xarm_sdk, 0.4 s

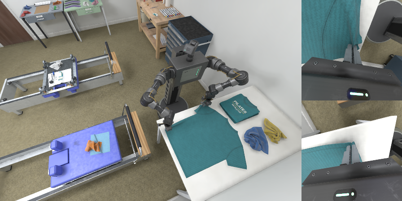R 497 -407 841, 0 0 -100, -100 -2 0, 4. L 390 97 844, 1 0 -100, -100 -2 -1, 3. Base. Camera 882 -690 2081, -52 17 -84, 34 94 -2
right.set_servo_cartesian([497.2, -407.1, 841.5, 180.0, -0.3, -88.6])
right.set_gripper_position(32)
left.set_servo_cartesian([390.4, 97.1, 843.9, -179.4, 0.1, -88.7])
left.set_gripper_position(26)
base.move(0.0, 0.0, 0.0)

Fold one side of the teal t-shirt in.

right.set_servo_cartesian([451.7, -408.0, 838.2, 179.9, -0.3, -88.6])
right.set_gripper_position(49)
left.set_servo_cartesian([345.8, 97.4, 847.8, -179.9, 0.3, -88.7])
left.set_gripper_position(0)
